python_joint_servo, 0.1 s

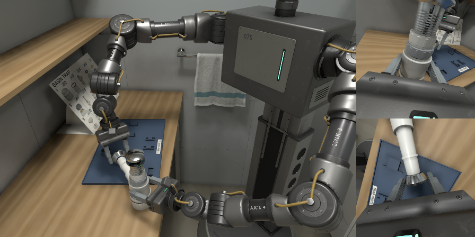R joints 94 31 -125 84 -45 14 -121, 578 -237 83, 1 25 -97, 100 -4 0, 58. L joints 50 21 -94 77 12 11 -124, 583 -58 85, 40 -91 -13, -92 -40 0, 65. Torso joints 809. Base. Camera 815 502 729, -48 -69 -54, -81 58 -2
right.servo_j([1.642, 0.536, -2.184, 1.474, -0.779, 0.251, -2.108])
right.gripper.move(0.058)
left.servo_j([0.879, 0.374, -1.634, 1.350, 0.217, 0.184, -2.158])
left.gripper.move(0.065)
torso.move(0.809)
base.move(0.000, 0.000, 0.000)

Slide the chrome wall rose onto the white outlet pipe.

right.servo_j([1.639, 0.522, -2.177, 1.470, -0.780, 0.252, -2.098])
right.gripper.move(0.048)
left.servo_j([0.879, 0.373, -1.633, 1.348, 0.217, 0.184, -2.157])
left.gripper.move(0.055)
